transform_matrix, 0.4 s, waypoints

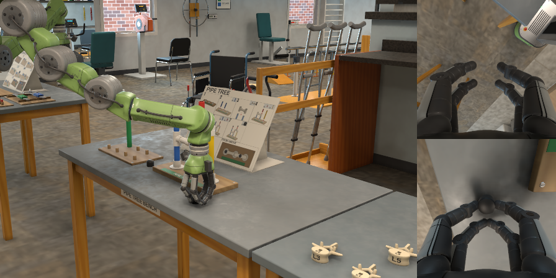R 423 -622 872, -1 0 -100, 100 -3 -1, 23, tips 18 -19 147, 18 20 146, -18 6 146, -18 -4 146. L 507 459 1187, 0 0 -100, -88 -47 0, 33, tips 18 25 146, 18 -25 147, -18 -24 147, -18 24 147. Base. Camera -532 -1754 1467, 64 73 -26, 75 -66 0
right matrix: 0.030 1.000 -0.006 0.423 1.000 -0.030 -0.004 -0.622 -0.004 -0.006 -1.000 0.872; gripper: 0.023; thumb: 0.018 -0.019 0.147; index: 0.018 0.020 0.146; middle: -0.018 0.006 0.146; ring: -0.018 -0.004 0.146
left matrix: 0.467 -0.884 0.003 0.507 -0.884 -0.467 -0.001 0.459 0.002 -0.002 -1.000 1.187; gripper: 0.033; thumb: 0.018 0.025 0.146; index: 0.018 -0.025 0.147; middle: -0.018 -0.024 0.147; ring: -0.018 0.024 0.147
base: 0.000 0.000 0.000

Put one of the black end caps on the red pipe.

right matrix: 0.030 1.000 -0.006 0.432 1.000 -0.030 -0.004 -0.614 -0.004 -0.006 -1.000 0.939; gripper: 0.008; thumb: 0.018 -0.001 0.140; index: 0.018 -0.005 0.136; middle: -0.018 -0.017 0.133; ring: -0.018 0.019 0.132
